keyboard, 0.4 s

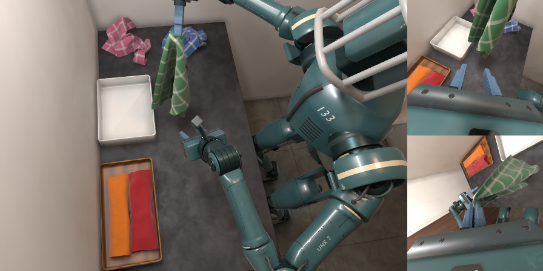R -28 628 581, -6 70 -71, 6 71 70, 2. L 12 829 387, -37 67 64, 90 8 44, 38. Camera 1063, 5 91 42, 100 -6 0

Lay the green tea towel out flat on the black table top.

R> r2 i2 q10 j9 x1 L> f13 w3 i2 j1
